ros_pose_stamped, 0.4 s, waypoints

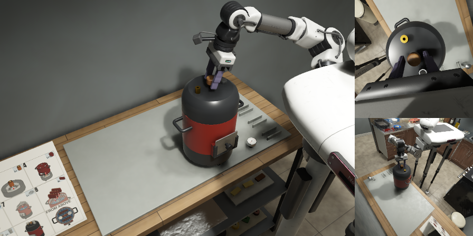R 558 228 367, 1 27 -96, 100 -2 1, 48. Base. Camera -205 546 956, 71 -18 -68, -28 -96 -3
pose: {position: {x: 0.5579, y: 0.2280, z: 0.3674}, orientation: {x: -0.708, y: -0.694, z: -0.098, w: 0.091}}
gripper: {position: 0.0481}
base: {forward: 0.0000, left: 0.0000, turn_left: 0.000}

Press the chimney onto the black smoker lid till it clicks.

pose: {position: {x: 0.5623, y: 0.2258, z: 0.4022}, orientation: {x: -0.706, y: -0.697, z: -0.092, w: 0.092}}
base: {forward: -0.0005, left: -0.0001, turn_left: 0.000}
